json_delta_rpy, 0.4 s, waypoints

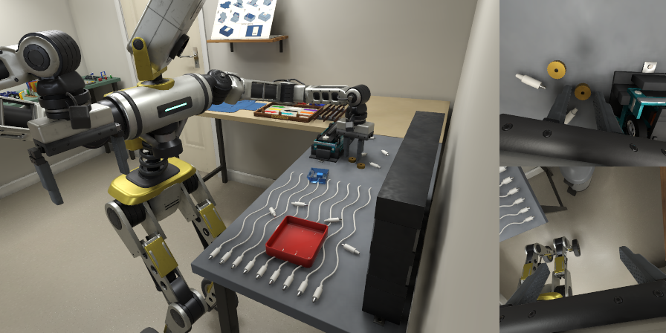R 297 -337 258, 0 0 -100, 0 -100 0, 110. L 441 461 24, 0 0 -100, -100 5 0, 36. Base. Camera 825 -531 510, -59 68 -45, 78 63 -7

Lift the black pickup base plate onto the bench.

{"right": {"position": {"x": -0.4, "y": -0.2, "z": 0.0}}, "left": {"position": {"x": -2.2, "y": 1.2, "z": 50.4}, "rotation": {"roll": 0.0, "pitch": 0.0, "yaw": 2.8}}, "base": {"forward": -0.1, "left": -0.1, "turn_left": 0.0}}
